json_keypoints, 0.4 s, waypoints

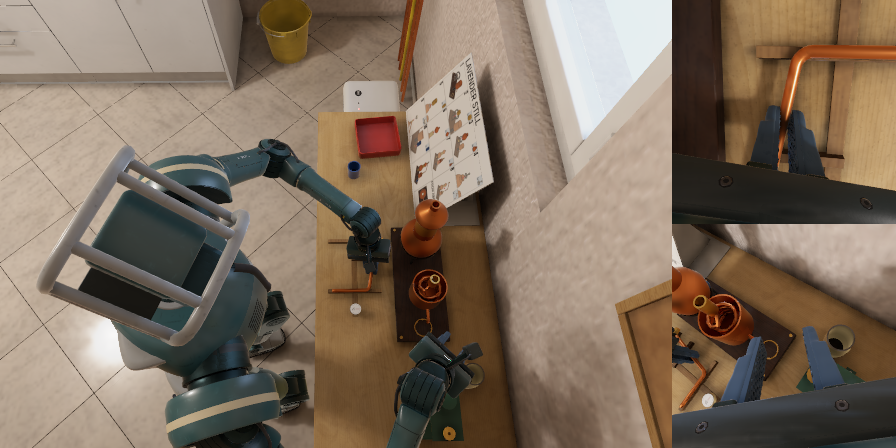R 494 -211 285, 59 32 -74, 48 -88 0, 35. L 429 72 20, 4 -29 -96, -88 45 -18, 10. Base. Camera 225 -287 1233, 11 39 -91, 96 -29 -1
{"right": {"points": [423.4, -249.6, 373.8, 480.7, -187.0, 284.5, 507.0, -235.8, 284.5]}, "left": {"points": [423.9, 106.9, 135.2, 416.2, 78.8, 17.8, 442.2, 65.5, 23.0]}, "base": [0.0, 0.0, 0.000]}

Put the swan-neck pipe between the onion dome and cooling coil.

{"right": {"points": [423.7, -249.9, 374.0, 480.4, -187.1, 284.5, 507.1, -235.7, 284.5]}, "left": {"points": [423.9, 107.0, 143.1, 420.4, 76.6, 26.7, 438.1, 67.6, 30.2]}}
